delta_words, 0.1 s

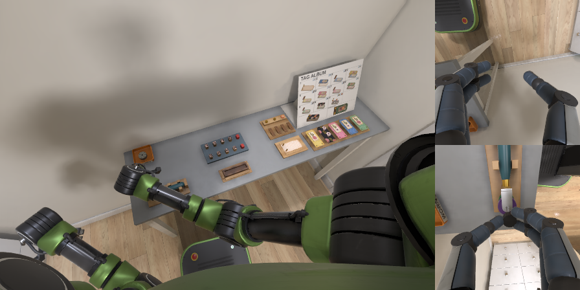R -295 788 265, 1 100 -5, 40 -5 -92, 11, tips 0 -14 144, 12 14 146, -12 15 146. L -546 779 73, 0 100 0, -100 0 -8, 50, tips 0 34 145, 12 -33 147, -12 -33 147. Base. Camera 922, 0 86 52, 100 0 0

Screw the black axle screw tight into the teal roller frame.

R down 7 close 11t500510496i500491497m500489496 L right 0 close 1t500500500i500500500m500500500 B500500500
